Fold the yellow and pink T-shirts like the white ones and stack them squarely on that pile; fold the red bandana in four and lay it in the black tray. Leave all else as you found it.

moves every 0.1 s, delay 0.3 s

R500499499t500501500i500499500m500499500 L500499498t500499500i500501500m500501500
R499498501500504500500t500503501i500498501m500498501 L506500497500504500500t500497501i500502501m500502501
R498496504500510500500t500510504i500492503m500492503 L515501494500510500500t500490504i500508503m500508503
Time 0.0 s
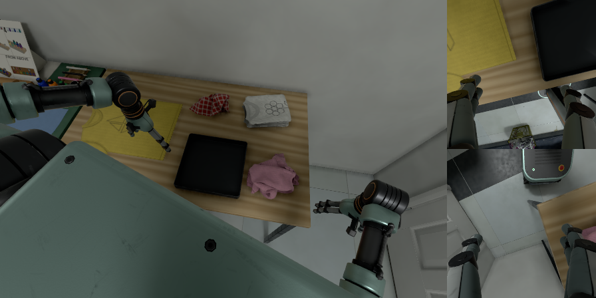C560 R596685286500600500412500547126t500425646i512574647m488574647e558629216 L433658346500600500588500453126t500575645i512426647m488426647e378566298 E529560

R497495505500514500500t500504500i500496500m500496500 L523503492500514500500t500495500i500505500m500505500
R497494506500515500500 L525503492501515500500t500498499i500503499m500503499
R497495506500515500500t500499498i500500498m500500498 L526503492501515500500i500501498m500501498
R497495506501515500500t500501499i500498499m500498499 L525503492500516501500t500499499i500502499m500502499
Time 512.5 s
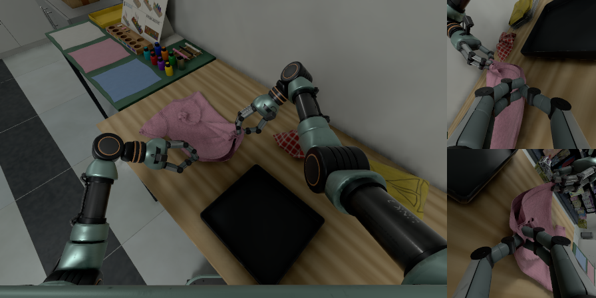C554 R513638365433569472425436519000t500494642i512507645m488508645e554594301 L474638337585548522483564425000t500504642i512497644m488494644e423629247 E500554

R505492493491506506500 L504491493496497492500
R505491493490506506500 L503492493496498493500
R505491493490506506500 L503492493495498492500
R504492493490506506500 L504492493495497492500
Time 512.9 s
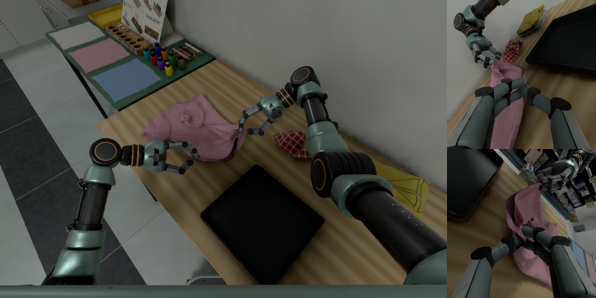C554 R514635363425560471434434535000t500494642i512507645m488508645e558597300 L475635335589540523493561421000t500504642i512497644m488494644e421629244 E500554

R505492492491505506500 L504492493495497492500
R505492492491504506500 L504492493495498492500
R505492492491504506500 L504492493495498492500
R504493492490504506500 L504492494495498493500
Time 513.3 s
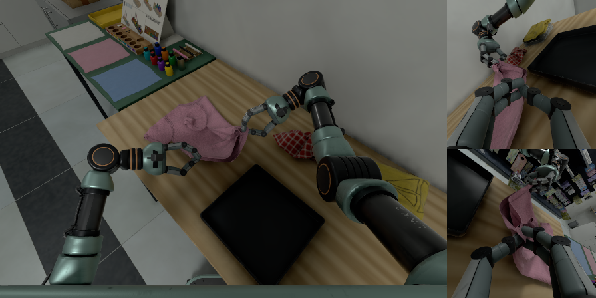C554 R516631360417548470444435551000t500494642i512507645m488508645e561599298 L477632332592531524504555417000t500504642i512497644m488494644e420629240 E500554

R505492492490503506500 L504492493495498492500
R504492493491502505500 L504492493495498493500
R503495495494502503500 L502495495497499495500
hold
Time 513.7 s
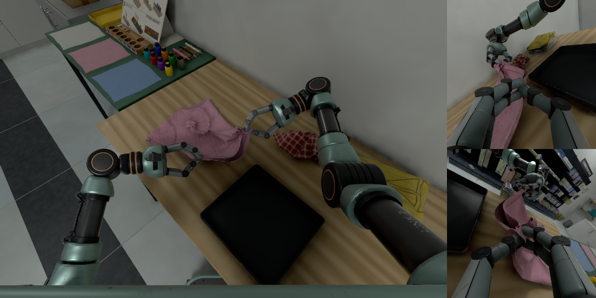C554 R518628357412536469452439563000t500494642i512507645m488508645e564602296 L479628330594522525512548413000t500504642i512497644m488494644e420629237 E500554

hold
hold
hold
hold
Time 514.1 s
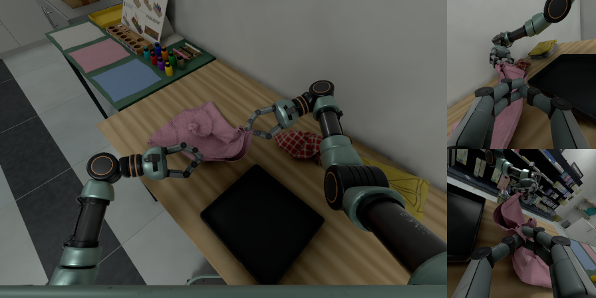C554 R519627356410531469456442568000t500494642i512507645m488508645e566603295 L479627329595518526516544411000t500504642i512497644m488495644e420629235 E500554

R499498499
hold
hold
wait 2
B503502499
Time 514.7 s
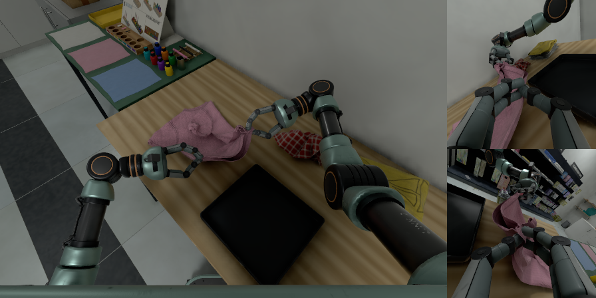C554 R519627356410531469456441568000t500494642i512507645m488508645e566602295 L479627329595518525516544411000t500504642i512497644m488495644e420629235 E500554

B510508497
B521518495
B531527492
B540534489
B545537488
B550541487
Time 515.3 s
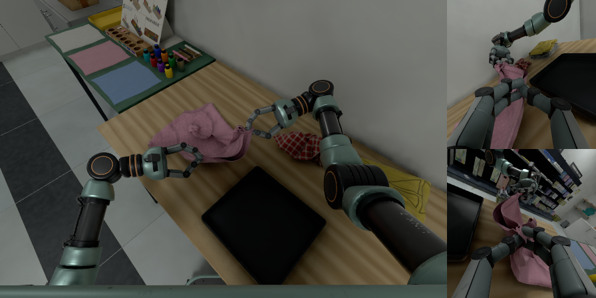C554 R518626357410531469456441568000t500494642i512507645m488508645e564602297 L479626330595518526515544412000t500504642i512497644m488495644e419630237 E500554

R501499498 B549540487
B545538488
B539533490
B530526492
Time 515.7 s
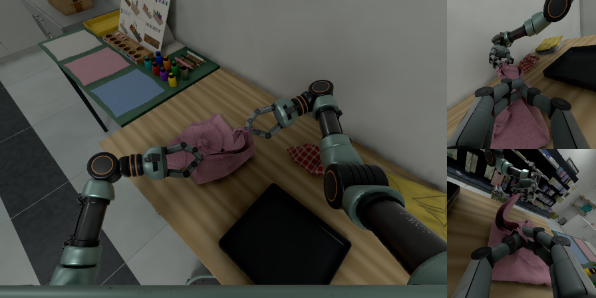C554 R518627356410531469456441568000t500494642i512507645m488508645e565602296 L479627329595518525516544411000t500504642i512497644m488495644e420629236 E500554

B522518494
B510508497
hold
hold
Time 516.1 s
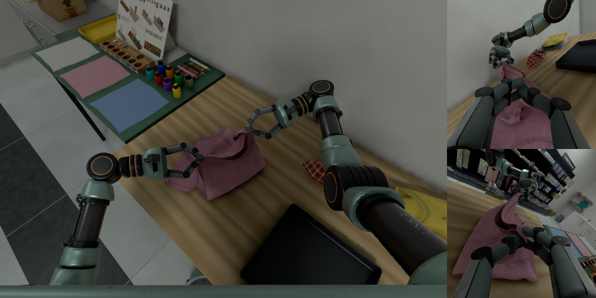C555 R519627355410531468456442568000t500494642i512507645m488508645e567603294 L480627328595517525516543411000t500504642i512497644m488495644e421629234 E500554

hold
L499500501500499500500
hold
hold
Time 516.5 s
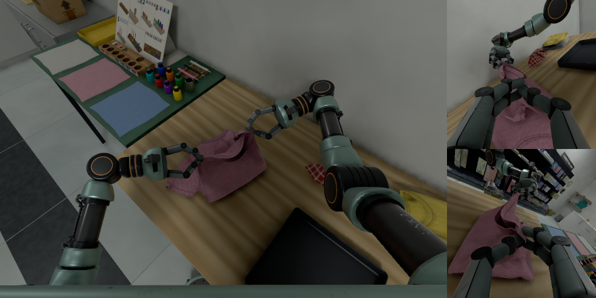C554 R519627356410531468456441568000t500494642i512507645m488508645e565603295 L479627328595518525515544411000t500504642i512497644m488495644e420629235 E500554

hold
hold
hold
hold
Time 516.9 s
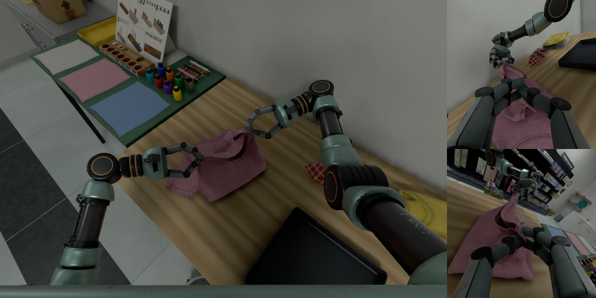C554 R519627356410531468456442568000t500494642i512507645m488508645e566602295 L479627329595518526516544412000t500504642i512497644m488495644e420629235 E500554

hold
hold
hold
hold
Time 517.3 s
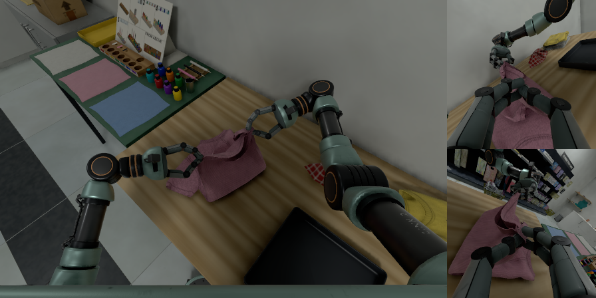C554 R518627356410531468456441568000t500494642i512507645m488508645e565602295 L479627329595518526516544412000t500504642i512497644m488495644e420629235 E500554

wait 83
R499500500495502499500 L499500500497497498500
R499501502491505498500 L497501501493495496500
R498502503489506498500 L496502502491494494500
R499502503489506498500 L496503502491493494500
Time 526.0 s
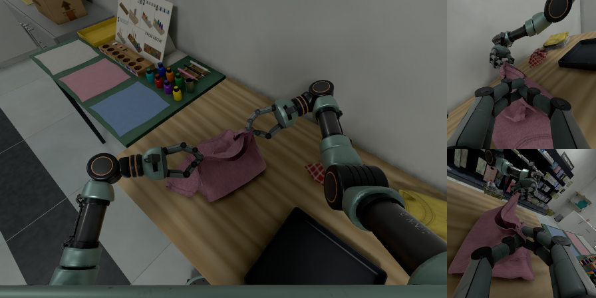C554 R519627356410531469456442568000t500494642i512507645m488508645e565602295 L479627329595517526517544412000t500504642i512497644m488494644e420629235 E500554

R499501503488506498500 L497503502491493494500
R499502503488506497500 L497502502492493494500
R499502504489505497500 L497502502492494494500
R498502504489505498500 L497503502491494494500
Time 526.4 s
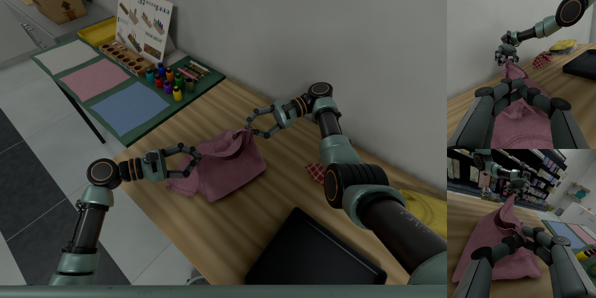C554 R518628358409529471460456580000t500494642i512507645m488508645e565602296 L478628330593514533528530409000t500504641i512497644m488495644e419629232 E500554

R498501503489506498500 L497502502491494494500
R498502503488506498500 L497502502492493494500
R499502503488506498500 L497502502492493494500
R499501503489505498500 L497502502492494494500
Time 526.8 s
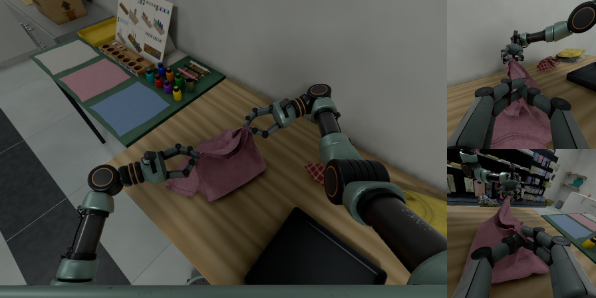C554 R517629360408528473465469588000t500495642i512507645m488508645e565600297 L477629331591511539537518409000t500504641i512497644m488495644e419629229 E500554

R499502503489505498500 L496502502491494493500
R498501503488506498500 L496502502491494493500
R498501503488506498500 L497502502492494493500
R498502503488505498500 L497502502492493494500
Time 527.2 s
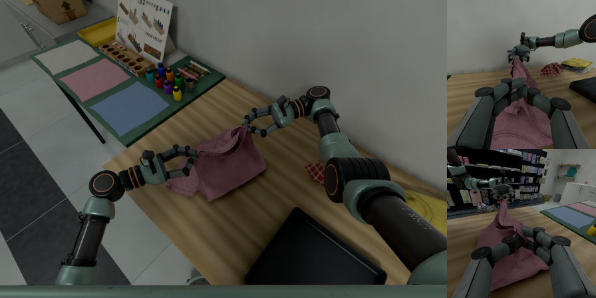C554 R517630362406526476472488595000t500495642i512507645m488508645e565599298 L475630333588507547547501412000t500504641i512497644m488495644e420629226 E500554

R499502503488505498500 L497502502492493494500
R499502503488505498500 L497502502492494493500
R499501503489505498500 L497502502492494493500
R498501503488506498500 L497502502492494493500
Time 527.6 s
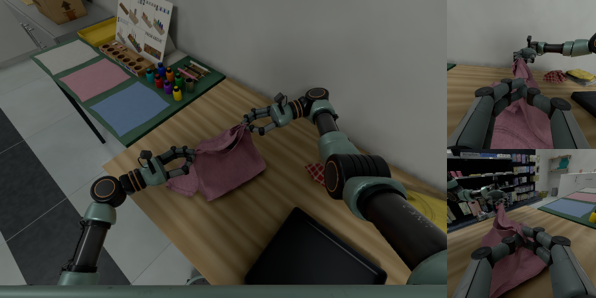C554 R516631364405525479480506598000t500495642i512507645m488507645e565598299 L473632335584505554555485417000t500504641i512497644m488495644e421629224 E500554

R498502502488506498500 L497501502492494493500
R499501502489505499500 L497502502492494493500
R499500501493503499500 L498501501495496495500
hold
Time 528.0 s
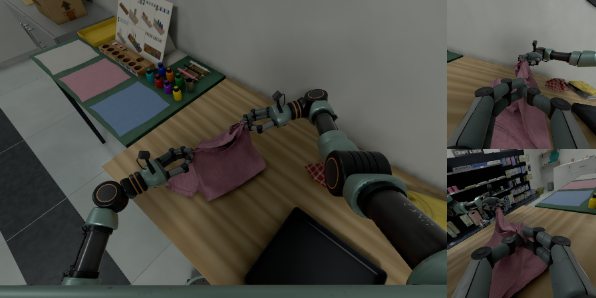C554 R515633366405524482488524596000t500495642i512507645m488507645e565596300 L472633336579504561559470425000t500504641i512497644m488495644e422629221 E500554

hold
R500498499
hold
hold
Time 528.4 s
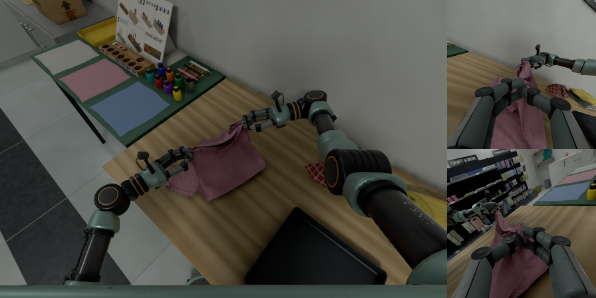C554 R515633367404524484492532594000t500495642i512507645m488507645e565596300 L471633337577503564560463430000t500504641i512496644m488495644e423629220 E500554

hold
hold
R498501500497502498500 L498502501495499499500
R497504503493504495500 L497505502490499499500
R496506504491505493500 L496506503487499498500
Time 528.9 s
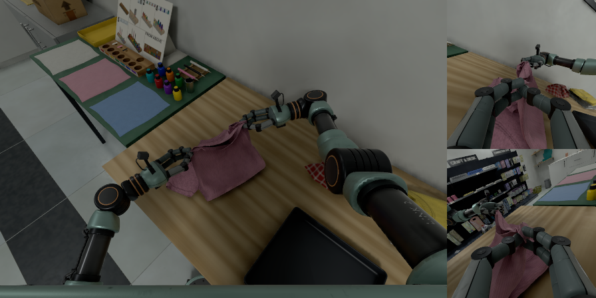C554 R515633367404524484492532595000t500495642i512507645m488507645e565595300 L471633337577503564560463430000t500504641i512496644m488495644e423629220 E500554

R496505505492505493500 L496506503487498498500
R496506505492505494500 L496506503487497498500
R496505505492505494500 L497506503488496498500
R496505504492506493500 L497506504488496498500
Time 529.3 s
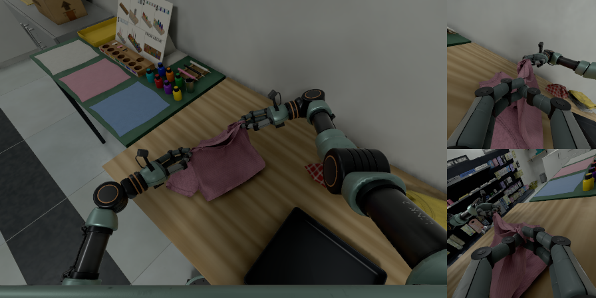C554 R514636369406530486499541591000t500495642i512507645m488507645e564595301 L470636338576510564560452437000t500504641i512496644m488496644e422629220 E500554

R496506504492506493500 L497506504488496498500
R496507504492506494500 L496506503488495498500
R495505505493506494500 L496506503488494498500
R495505505493506494500 L497506503488494497500
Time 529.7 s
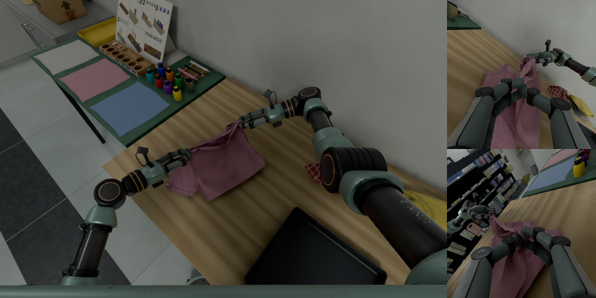C554 R512638371407536489509549587000t500495642i512507645m488507645e562595301 L469639340573518566562441448000t500504641i512496644m488496644e422629222 E500554

R496506504493506494500 L497506503488494497500
R497505504494506495500 L497506503489493498500
R496506504494507495500 L497506503490493498500
R496506505494507494500 L497506503490492497500
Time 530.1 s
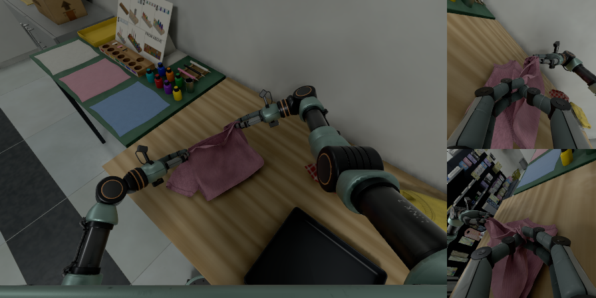C554 R510642374410544493522558578000t500495642i512507645m488507645e560594301 L467642342568528567562430466000t500504641i512496644m488496644e423630223 E500554

R496505504494506495500 L497506503490492497500
R497502502496504497500 L498503502494495498500
hold
hold
